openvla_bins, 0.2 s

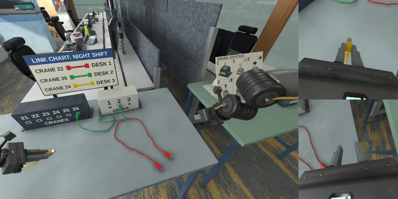R 240 78 590, -15 26 95, 96 -17 20, 33. L -453 237 553, 54 24 81, 66 48 -58, 17. Base. Camera 1453, 0 -77 -64

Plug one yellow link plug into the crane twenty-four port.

128 128 128 128 128 128 76 122 111 147 129 95 100 0 128 128 128
